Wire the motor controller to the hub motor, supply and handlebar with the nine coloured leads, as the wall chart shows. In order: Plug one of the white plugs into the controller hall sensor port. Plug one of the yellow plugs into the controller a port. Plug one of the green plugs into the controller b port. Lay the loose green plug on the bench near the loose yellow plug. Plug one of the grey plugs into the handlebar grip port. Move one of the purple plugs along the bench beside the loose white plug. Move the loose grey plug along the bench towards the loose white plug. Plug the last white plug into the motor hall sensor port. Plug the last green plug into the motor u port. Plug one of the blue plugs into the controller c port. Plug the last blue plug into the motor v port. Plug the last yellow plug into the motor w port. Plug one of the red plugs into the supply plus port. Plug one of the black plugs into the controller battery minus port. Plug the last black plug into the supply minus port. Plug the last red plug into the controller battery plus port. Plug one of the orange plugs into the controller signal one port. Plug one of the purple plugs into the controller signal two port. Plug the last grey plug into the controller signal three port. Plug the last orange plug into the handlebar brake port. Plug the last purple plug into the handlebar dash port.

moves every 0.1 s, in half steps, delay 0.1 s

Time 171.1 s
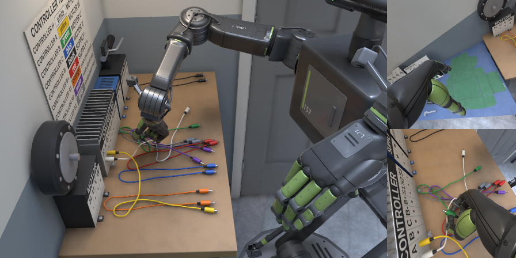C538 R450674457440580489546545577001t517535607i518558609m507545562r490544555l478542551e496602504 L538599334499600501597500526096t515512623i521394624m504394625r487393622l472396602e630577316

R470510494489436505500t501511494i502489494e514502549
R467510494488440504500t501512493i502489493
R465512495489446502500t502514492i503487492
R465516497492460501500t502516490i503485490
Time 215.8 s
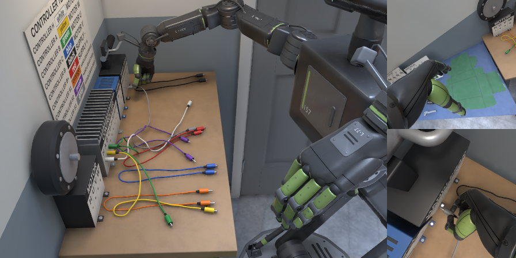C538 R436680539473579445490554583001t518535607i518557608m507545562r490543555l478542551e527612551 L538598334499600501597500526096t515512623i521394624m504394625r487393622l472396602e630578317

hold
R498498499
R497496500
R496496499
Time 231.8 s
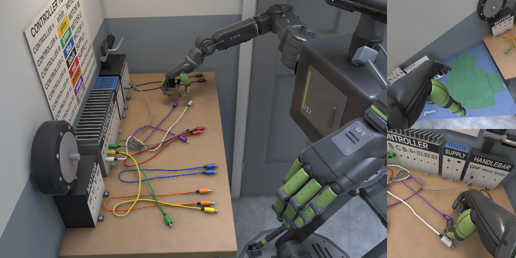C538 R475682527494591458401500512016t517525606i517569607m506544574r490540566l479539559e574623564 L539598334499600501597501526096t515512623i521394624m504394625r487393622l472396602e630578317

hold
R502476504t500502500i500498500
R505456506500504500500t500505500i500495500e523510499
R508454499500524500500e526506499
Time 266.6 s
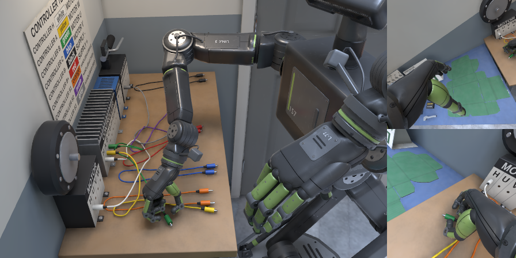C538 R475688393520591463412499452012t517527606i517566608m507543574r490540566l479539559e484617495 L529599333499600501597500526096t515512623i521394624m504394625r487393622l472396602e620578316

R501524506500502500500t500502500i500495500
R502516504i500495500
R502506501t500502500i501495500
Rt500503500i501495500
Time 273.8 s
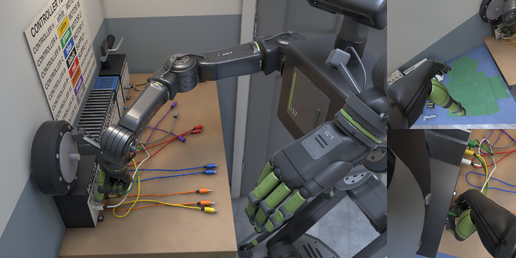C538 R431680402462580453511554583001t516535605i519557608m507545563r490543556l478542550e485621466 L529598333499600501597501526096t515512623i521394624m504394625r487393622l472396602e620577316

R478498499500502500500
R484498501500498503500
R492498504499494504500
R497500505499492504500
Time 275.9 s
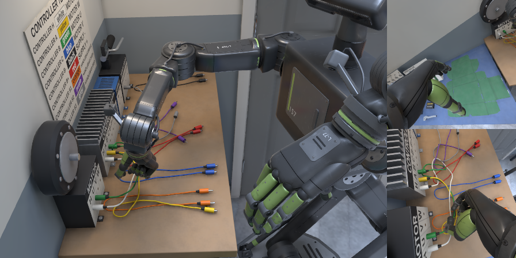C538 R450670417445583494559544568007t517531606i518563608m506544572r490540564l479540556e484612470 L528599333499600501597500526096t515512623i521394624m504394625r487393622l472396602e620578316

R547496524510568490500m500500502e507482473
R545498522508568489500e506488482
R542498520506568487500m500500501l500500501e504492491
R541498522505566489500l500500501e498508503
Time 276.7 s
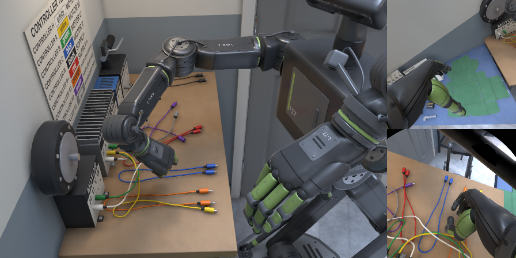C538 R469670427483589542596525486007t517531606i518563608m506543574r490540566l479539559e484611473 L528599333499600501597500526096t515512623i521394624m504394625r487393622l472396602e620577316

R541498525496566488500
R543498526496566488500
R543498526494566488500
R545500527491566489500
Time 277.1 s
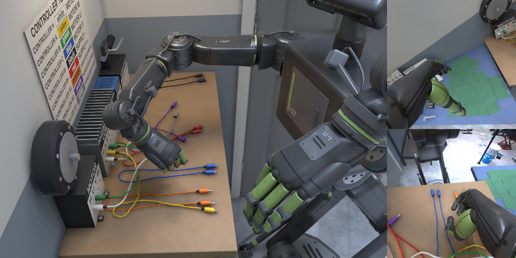C538 R479670432512590541579516441007t517531606i518563608m506543574r490540566l479539559e483614490 L529599333499600501597500526096t515512623i521394624m504394625r487393622l472396602e620578316

R548500529491568489500
R551504531490568490500
R553510533489566492500
R554520531487562494500
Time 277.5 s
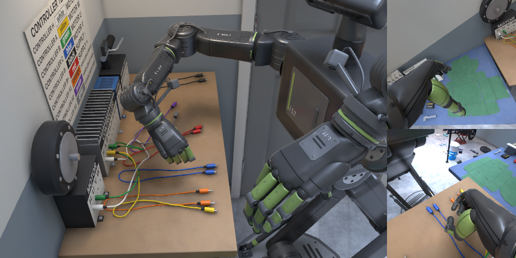C538 R490671437535591522541507409007t517531606i518563608m506543574r490540566l479539559e489617515 L529599333499600501597500526096t515512623i521394624m504394625r487393622l472396602e620578316

R551530529489556495500
R537540521492540497500
R521542512494524498500
R508528506
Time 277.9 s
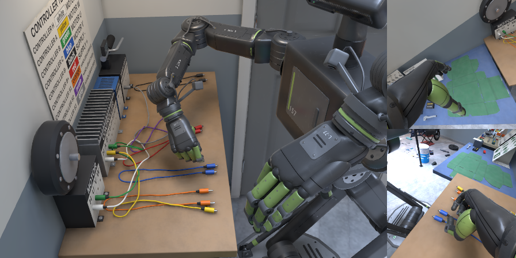C538 R499679441542591505511500401007t517531606i518563608m506543574r490540566l479539559e498621531 L529598333499600501597500526096t515512623i521394624m504394625r487393622l472396602e620578316

hold
R502500501500500500500
R502498501
R503500502t500499500
R511510505
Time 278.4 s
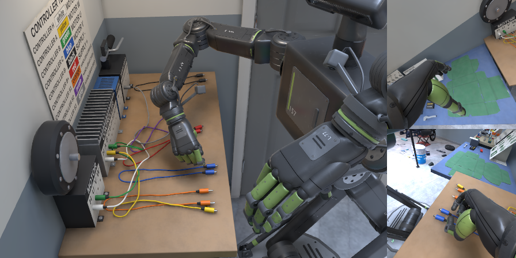C538 R499681441542591504510500401007t517531606i518563608m506543574r490540566l479539559e498621531 L529599333499600501597500526096t515512623i521394624m504394625r487393622l472396602e620578316

R523520509
R527524510500502500500
R525526510
R516528509
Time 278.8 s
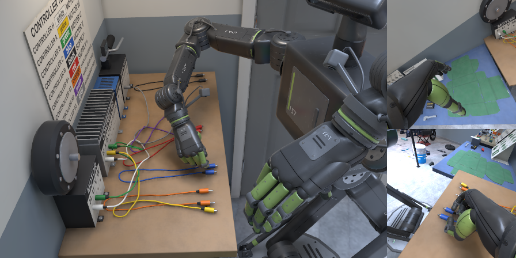C538 R503685442542591504510500400008t517530606i518563608m506543574r490540566l479539559e500623534 L529599333499600501597500526096t515512623i521394624m504394625r487393622l472396602e620578316

R507526505
R500520503
R499514502
R499508504
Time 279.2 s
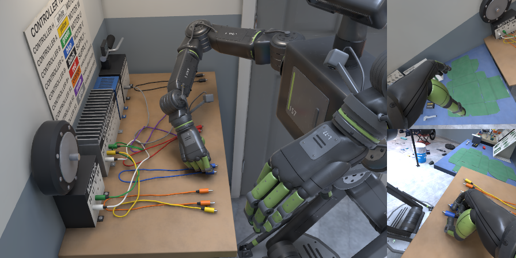C538 R505690443542591504509500400007t517530606i518562607m506543574r490540566l479539559e500625534 L529599333499600501597500526096t515512623i521394624m504394625r487393622l472396602e620578316

R500508510i499502502
R500510514
R500512514i499503502
hold
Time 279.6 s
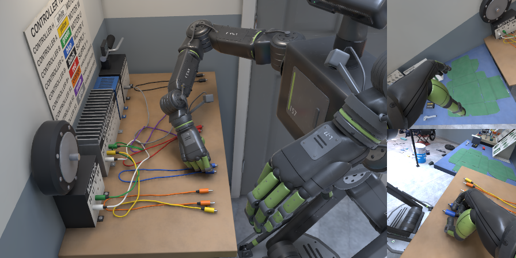C538 R504690445542591503509499400007t517530606i518562607m506543574r490540566l479539559e502625535 L529599333499600501597501526096t515512623i521394624m504394625r487393622l472396602e620578316

Ri498502502
hold
Ri498502503
hold
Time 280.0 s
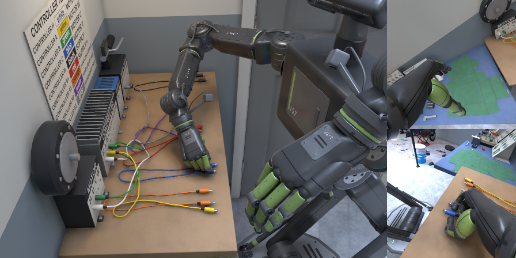C538 R505690445542591502510498400008t517530606i518564607m506543574r490540566l479539559e502625535 L529599333499600501597501526096t515512623i521394624m504394625r487393622l472396602e620578316

Rt500503500i499499502
R498514503t500505501i500496501
R499516502
Ri500496500
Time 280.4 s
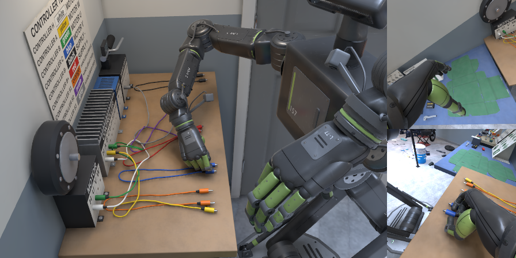C538 R504690445542591502510498400003t517534606i518561607m506543574r490540566l479539559e502625535 L529599333499600501597501526096t515512623i521394624m504394625r487393622l472396602e620578316

Ri500496501
Rt500501499i500497501
Rt501501498i500499500m500500499
Rm500500498r500501498l500501498
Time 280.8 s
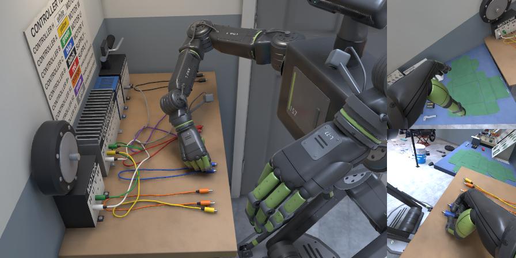C538 R504690444542591502509498400001t517534607i519557606m506543574r490540566l479539559e502625535 L529599333499600501597501526096t515512623i521394624m504394625r487393622l472396602e620578316

Rt500504498i500498500m500500497
Rm500500497r500500497
Rt500503499r500500498l500500499
hold
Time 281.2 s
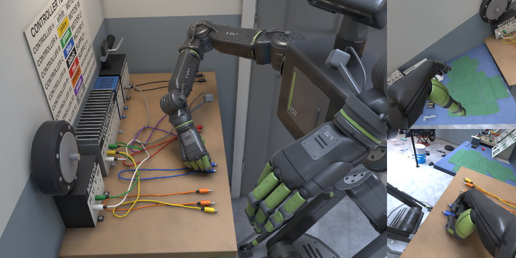C538 R504690444542591502509498400000t518535606i519557605m506544571r490540563l479540557e502625535 L529599333499600501597501526096t515512623i521394624m504394625r487393622l472396602e620578316

R501516506m500500499l500500499
hold
R501510506503500500500t500501499i500500501
R500502503500500500500t500499500i500501500m500500501
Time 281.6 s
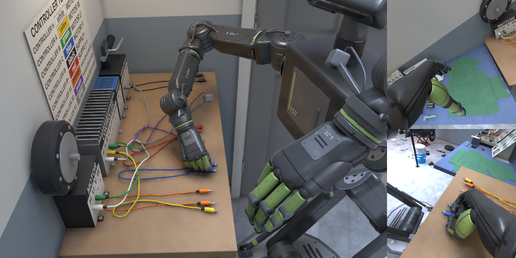C538 R504690444542591502509498400000t518535606i519556605m506544570r490541562l478540556e502625535 L529599333499600501597501526096t515512623i521394624m504394625r487393622l472396602e620578316

R502498501t500497501i500503500l500500501
Rt500495501i499505500
R502492501t499491500i498510501m500500501r500500501
R502486501i498511502m500500502r500500502l500500501
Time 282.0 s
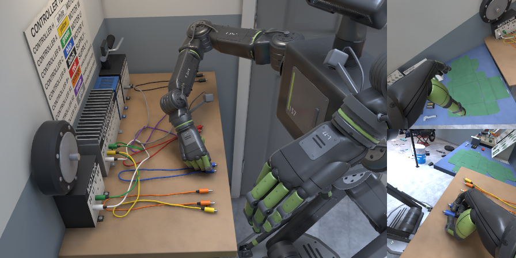C538 R504690444542591502509498400005t518531607i519560605m506544571r490541562l478540557e502625535 L528599333499600501597500526096t515512623i521394624m504394625r487393622l472396602e620578316

R502478501i499507502m500500502l501500501
R500472500m500500502r500500502l501500501
R499478502r500500502l501500501
Ri500499500m500500501
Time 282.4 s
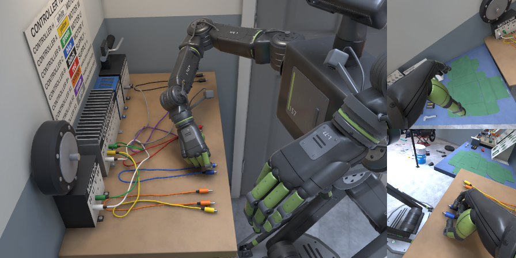C538 R504686444542591502509498400016t517525606i517569607m506543573r490540565l479540558e502623536 L529599333499600501597500526096t515512623i521394624m504394625r487393622l472396602e620578316

Rl500499501
hold
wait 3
R501498498
hold
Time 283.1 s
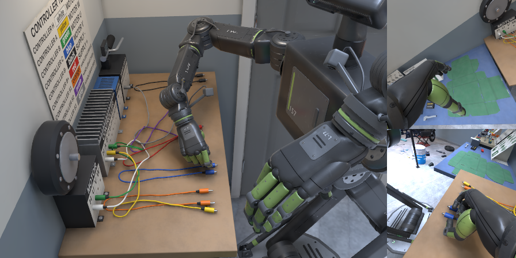C538 R504685444542591502509498400015t517525606i517568607m506543574r490540566l479539560e502623536 L529599333499600501597500526096t515512623i521394624m504394625r487393622l472396602e620578316

hold
hold
R502484501t500505500i500495500
R497468500
R485462497502498501500
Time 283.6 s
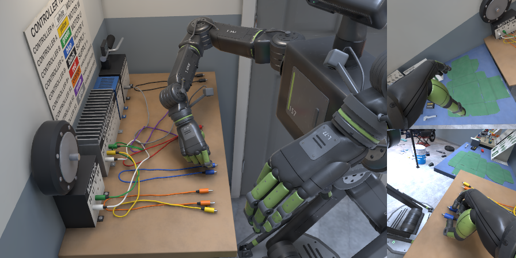C538 R504683444542591502509498400012t517528606i517566608m506543574r490540566l479539560e502622536 L529599333499600501597500526096t515512623i521394624m504394625r487393622l472396602e620578316

R474466491503498500500i500498500e484482481
R474490491503498500500t500501500e484490481
R482516494t500500499i500497499
R491518499t500501500i500499500
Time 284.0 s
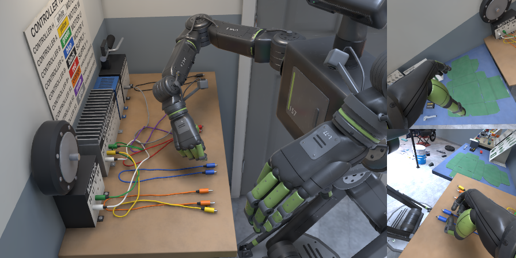C538 R499679443542591504511500401007t517531606i518563608m506543574r490540566l479539559e499620533 L529599333499600501597500526096t515512623i521394624m504394625r487393622l472396602e620578316

Rt501503499i501496499m500500499r500500499l500500499
R502498501500500500500t501500501i500501501m500500501r499500500l500501500
Rm500500501
Rt500499501r500500501l500500501
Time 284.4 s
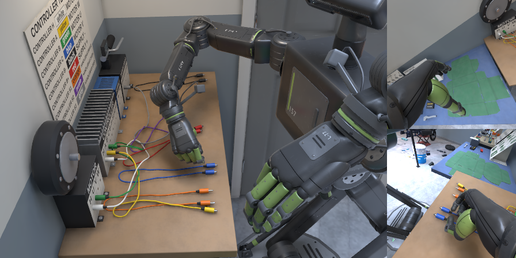C538 R499681442542591504511500401005t518532606i518561608m506543574r490540565l478539559e499621532 L529599333499600501597500526096t515512623i521394624m504394625r487393622l472396602e620578316

hold
R508506503t500499500i500501500
R518516506500502500500
R524524507500504500500
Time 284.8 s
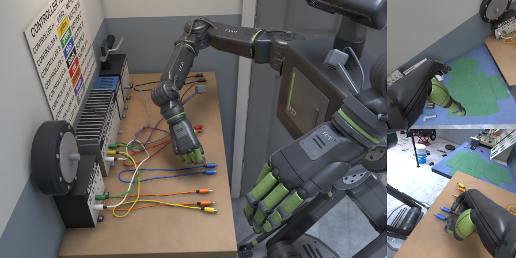C538 R500682443542591504510500401007t518531606i518563608m506543575r490540566l478539560e500621533 L528599333499600501597500526096t515512623i521394624m504394625r487393622l472396602e620578316

R527524507500504500500
R523526506
R511528505500502500500
R502526504
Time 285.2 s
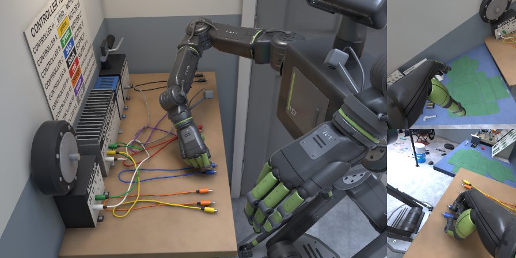C538 R505688444542591504508500400008t518530606i518563608m506543575r490540566l478539560e501624534 L529599333499600501597500526096t515512623i521394624m504394625r487393622l472396602e620578316

R499518502
R499510502
R500510507
R499510512i499502501
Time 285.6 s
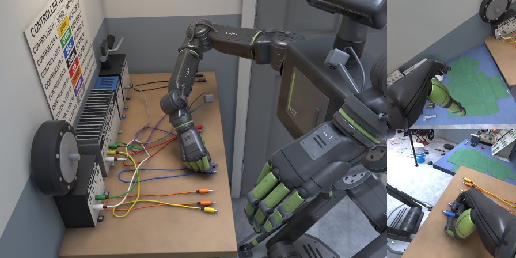C538 R504690444542591503508499400007t518530606i519563607m506543575r490540566l478539560e501625535 L529599333499600501597501526096t515512623i521394624m504394625r487393622l472396602e620578316

R501512513
R499512512
Ri499500501
Ri498499501
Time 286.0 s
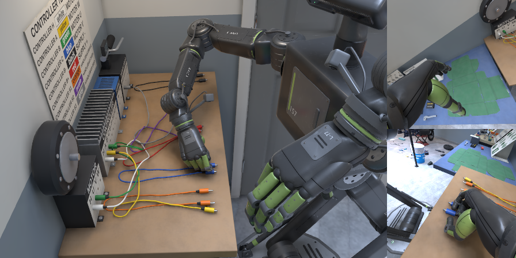C538 R504690445542591502508498400009t518530606i518565607m506543575r490540566l478539560e502625536 L529599333499600501597501526096t515512623i521394624m504394625r487393622l472396602e620578316

Ri498498501
hold
Ri499497501
Rt499505500i500495500
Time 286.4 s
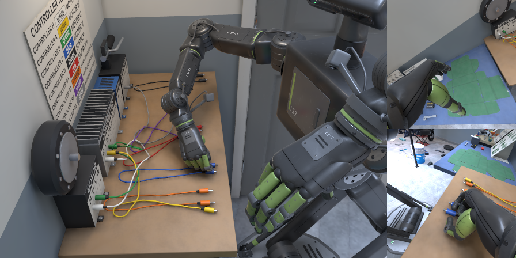C538 R505690445542591502508498400009t518530606i517565608m506543575r490540566l478539560e502625536 L529599333499600501597501526096t515512623i521394624m504394625r487393622l472396602e620578316

R498516503
Rt500504500i501495500
Ri500497501
Ri500497501
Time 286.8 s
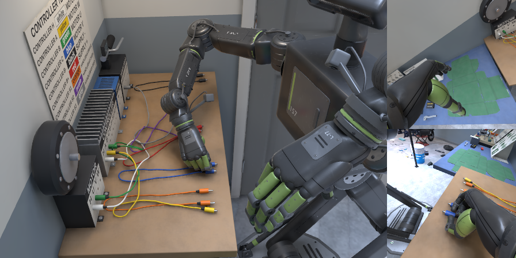C538 R504690445542591501508498400001t517535607i519558606m506543575r490540566l478539560e502625535 L529599333499600501597501526096t515512623i521394624m504394625r487393622l472396602e620578316

R501516506t500499500i499502502
Rt501501498i500500501m500500499r500500499l501500499
Rm500500497r500500498l501500498
Rr500500497l501500497
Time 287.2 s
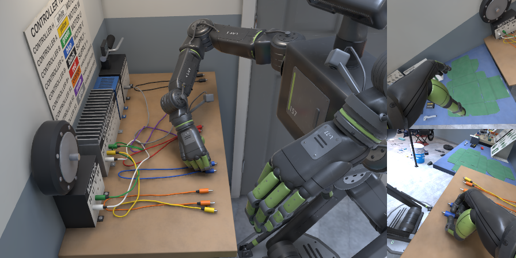C538 R504691445542591502508498400001t518534607i520555604m506543573r490540565l479539559e502625535 L529599333499600501597501526096t515512623i521394624m504394625r487393622l472396602e620578316

Rt500502498m500500497r500500497
Rl500501498
hold
hold
R500506503503500500500t500501499i500501501
